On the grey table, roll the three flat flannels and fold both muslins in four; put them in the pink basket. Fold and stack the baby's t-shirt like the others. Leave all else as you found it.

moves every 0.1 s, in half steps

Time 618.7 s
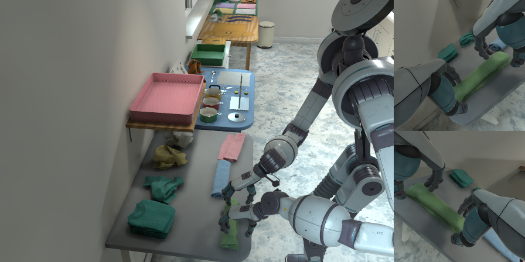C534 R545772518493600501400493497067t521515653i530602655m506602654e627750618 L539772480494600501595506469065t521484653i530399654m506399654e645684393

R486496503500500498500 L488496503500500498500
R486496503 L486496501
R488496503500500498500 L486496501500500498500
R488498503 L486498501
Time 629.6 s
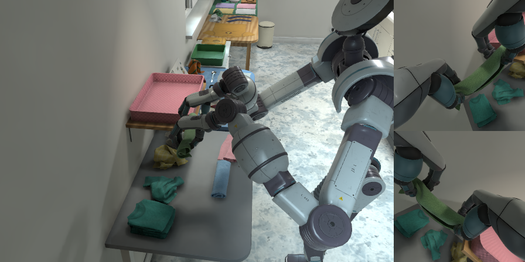C534 R492683544472596505404472496014t522541652i530575654m506576654e570710625 L487683506473596504591527469012t522458652i529426654m506425654e587689413

R454466557e464420593 L454468555
R454470557e476428584 L454470557
R454472559e488450563 L454472557
R454474561e497470544 L456474559
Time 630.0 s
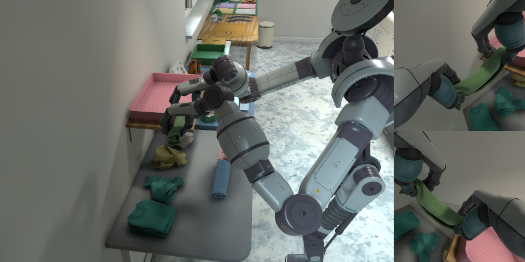C534 R483676556472596505404472496014t522541652i530575654m506576654e564696641 L477677518473596504591527469012t522458652i529426654m506425654e572691426

R456476561 L456476559
R456478563 L456478563
R457480567 L457480567
R459488573500500498500 L459488573500500500500
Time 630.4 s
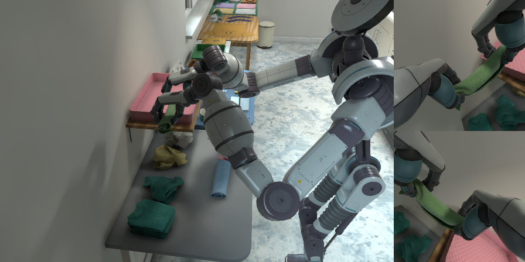C534 R474672569473596504404473496014t522541652i530575654m506576654e564692648 L468672531473596504591527469012t522458652i529426654m506425654e560690440

R461492579500500496500 L459492577500500498500
R464496583498500496500 L461498581500500496500
R464500585498500496500e515486547 L464500585500498496500
R464504587500500496500 L466504587500500496500
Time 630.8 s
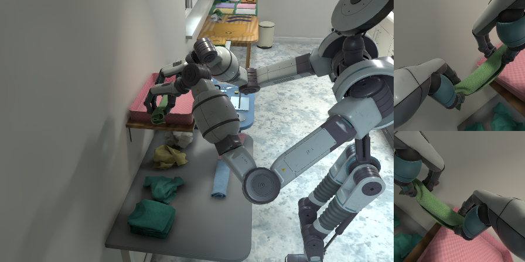C534 R466671585476597504403476496014t522541652i530575654m506576654e567690656 L460672547476597503592524469011t522458652i529426654m506425654e550689456

R464502589500500496500 L464502589500500496500
R466502589500500496500e516502523 L464504587500500496500
R466504587498500496500 L464504587
R466506587500500496500 L466506585500500498500
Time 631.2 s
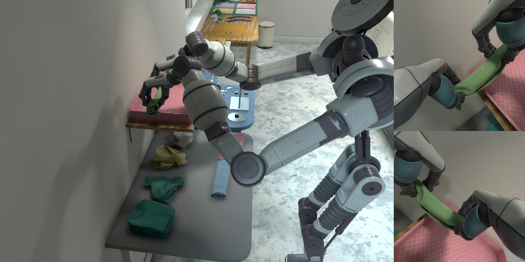C534 R459672603479598503402479496014t522541652i530575654m506576654e570689662 L453672565479598503593521469011t522458652i529426654m506425654e542686473

R466506587500500496500 L466510585500500496500
R468512584 L468514582500500496500e477480574
R467520578500502496500 L469522578500500496500e481482567
R471534572499502492500 L471534570500500494500
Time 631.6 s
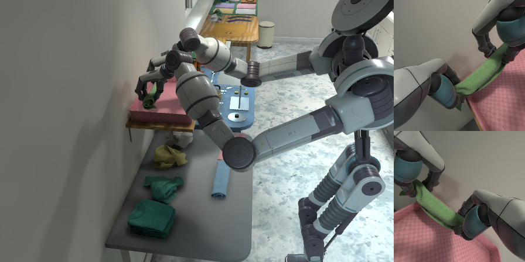C534 R452674620482598503402483496014t522541652i530575654m506575654e572686668 L447675582483599502594517469011t522458652i529426654m506425654e537682488

R472542564497500490500 L470544564499500492500
R474552560497500490500 L472554558499500490500
R476554554499500490500 L476554552499500490500
R484538535500500494500 L486540533
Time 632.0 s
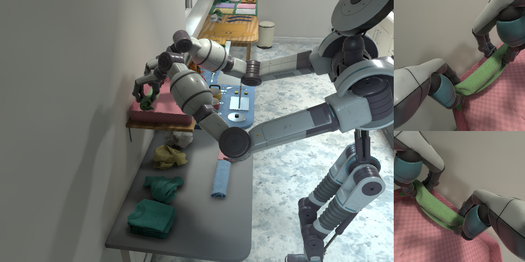C534 R447684632490600502401490497013t522541652i530575654m506575654e573686669 L442685594491600501595509469011t522458652i529426654m506426654e535681502

hold
hold
hold
L500500498500500500500
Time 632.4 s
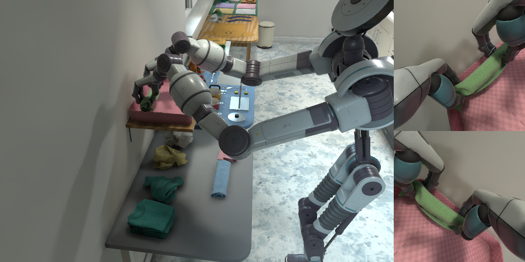C534 R447686634491600501400491497013t522541652i530574654m506575654e573686669 L441687596491600501595509469011t522458652i529426654m506426654e536681503

L498502500
R498504504
R498502502
hold
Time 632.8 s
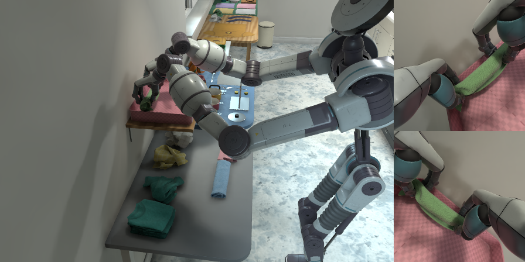C534 R446687634491600501400491497013t522541652i530575654m506575654e573686670 L441687596491600501595509469011t522458652i529426654m506426654e536681503

R500498498
hold
hold
R498510502 L498510502
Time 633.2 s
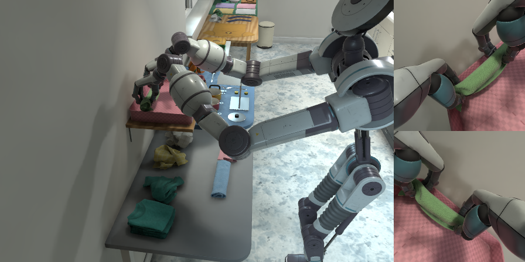C534 R446686634491600501400491497013t522541652i530575654m506575654e573686669 L441687596491600501595509469011t522458652i529426654m506426654e536681503

R498520502 L498520502
R498526502 L498526502
R496524502 L496524502
R496522502 L496522502
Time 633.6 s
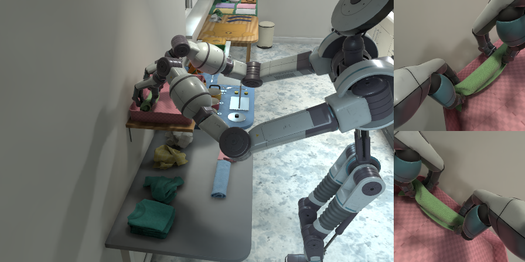C534 R446691635491600501400491497013t522541652i530575654m506575654e574688669 L440691596491600501595509469011t522458652i529426654m506426654e536683503

R498524502 L498526502
R500522502 L498522500
R500516502 L500516500
R500512500 L500512498
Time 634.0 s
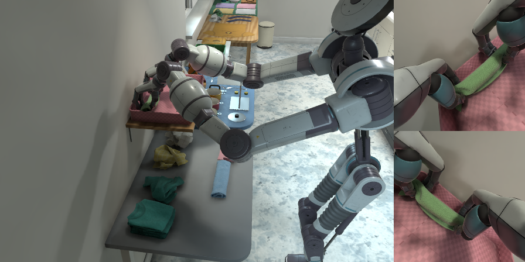C534 R445695635491600501400491497013t522541652i530575654m506575654e575690669 L440696597491600501595509469011t522458652i529426654m506426654e537685503

R500512500 L500514498
R500514500 L500514498
R500514500 L500514500
R500514500 L500514500
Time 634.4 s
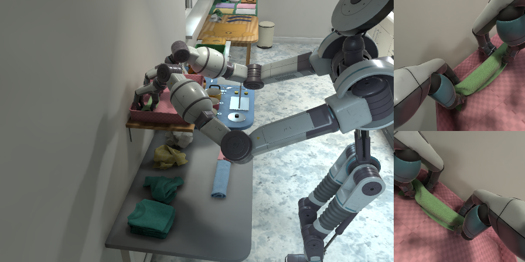C534 R445698635491600501400491497013t522541652i530575654m506575654e576691669 L440698596491600501595509469011t522458652i529426654m506426654e538686503

R500512500 L500512500
R500508500 L500508500
hold
hold
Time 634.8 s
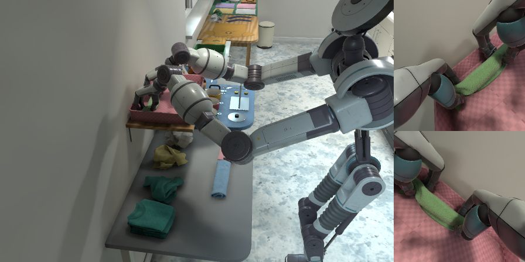C534 R445699635491600501400491497013t522541652i530574654m506575654e576692669 L440699596491600501595509469011t522457652i529426654m506426653e538687503

hold
Rm500499500 L500504500t500498500
R502500502t499498500i500503500m500504500 L502504500t500503501i500497501m500495501
Rt499488501i500513501m500512501 L504504500t499513501i500487501m499487501
R504500500t499482501i500518501m500516501 Lt499520501i500481501m500483501
Rt500484500i500515500m500514500 L504504500t500520501i500483500m500486500
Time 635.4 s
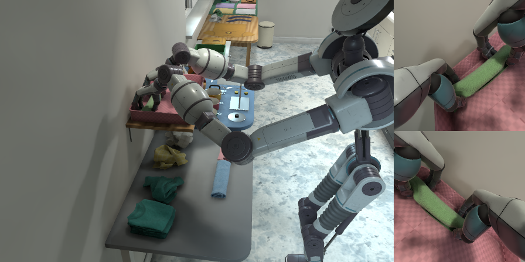C534 R446699635491600501400491497042t521527653i530590655m506589655e576693669 L441699596491600501595509469037t521469653i529410655m506413654e538687503

R502498500t500491500 L504506498500500500500t500517500i500492500m500489500
R502500500t500497500 Lt500513500m500492500
R502500500500500502500m500503500 L500506500t500511500m500494500
Rm500501500 L502506500t500509500
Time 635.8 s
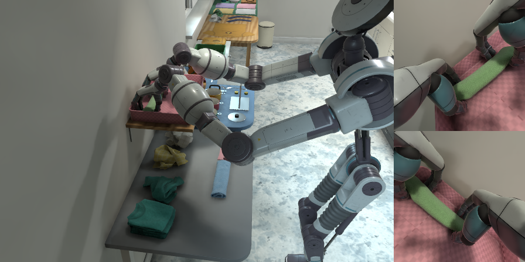C534 R447699635490599502401490497053t521522653i530595655m506595654e577693670 L442699596491600501595509469053t521480653i530406655m506406654e538688502

R500500500 L502506500500500502500m499495500
R502500500m500499500 L502506500
L502506500t500499500i500503499m500499500
R502502500 L504506500t501493500i500505499m500502500
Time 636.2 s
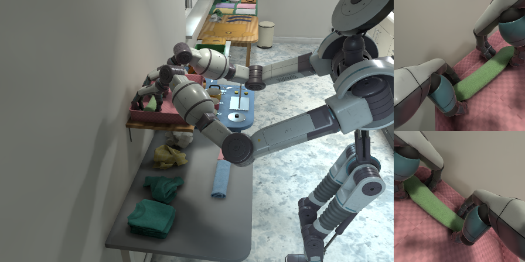C534 R448699635490599502401490497052t521522653i530595655m506594654e578693670 L442699596490599501595510469055t521481652i530408654m506403654e539688502

R502500498 Lm500503500
R502500500
R500500500 Lt500495500i500501500m500502500
hold
Lt500498500
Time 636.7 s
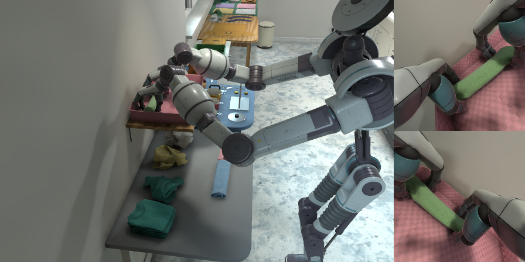C534 R448699635490599502401490497052t521522653i530595655m506594654e578694670 L443699596490600501595510469046t521475652i529411654m506407654e539688501

Lt500499500
Lt500500501
Lt500501501
R498500498
Lm500501500
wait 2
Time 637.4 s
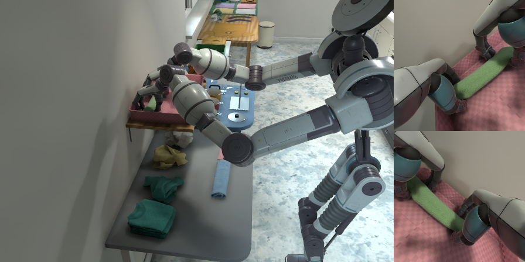C534 R448699634490599502401490497052t521522653i530595655m506594654e578694670 L442699596490600501595510469046t521475653i529411654m506408654e539688502

R500494500t500498500i500501500m500502500 L500500500e497496492
R500488500i500502500 L502494500t500502500i500498500m500499500
R500482500 L502486500t500504500i500495500m500497500
R502482500 L502482502t500504500i500494501m500496501
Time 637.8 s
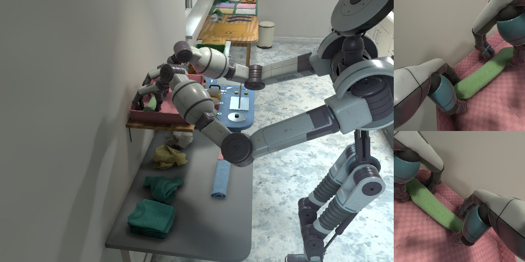C534 R448696634490599501401490497056t521520653i530596655m506596654e577693670 L443697596490599501595510469051t521478653i530407654m506406654e538687501

R502482500 L502482500
R502482500 L502482500i500498500m500499500
R504474500 L504472500
R506462500e495480508 L506462500
